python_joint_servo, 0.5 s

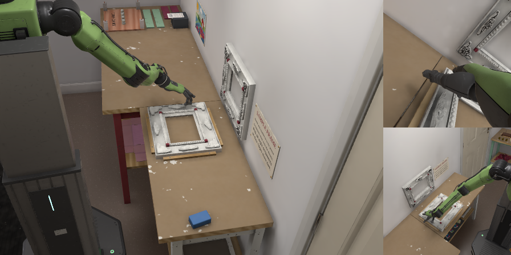R joints -1 40 56 -60 95, 313 -621 59, -1 -6 -100, -10 -99 6, 45, tips 80 63 99, 24 134 108, 3 112 126, -14 83 121. Torso joints 889. Base. Camera -1166 -223 1171, 73 -24 -64, -28 -96 3
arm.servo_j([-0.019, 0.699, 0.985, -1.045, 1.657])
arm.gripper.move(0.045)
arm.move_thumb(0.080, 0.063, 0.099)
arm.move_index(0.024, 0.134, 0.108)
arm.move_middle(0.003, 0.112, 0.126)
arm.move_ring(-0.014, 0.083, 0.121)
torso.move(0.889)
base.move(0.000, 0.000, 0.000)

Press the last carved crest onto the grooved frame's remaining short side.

arm.servo_j([-0.020, 0.700, 0.988, -1.046, 1.658])
arm.gripper.move(0.000)
arm.move_thumb(0.053, 0.082, 0.087)
arm.move_index(0.016, 0.086, 0.129)
arm.move_middle(0.003, 0.078, 0.122)
arm.move_ring(-0.016, 0.093, 0.121)
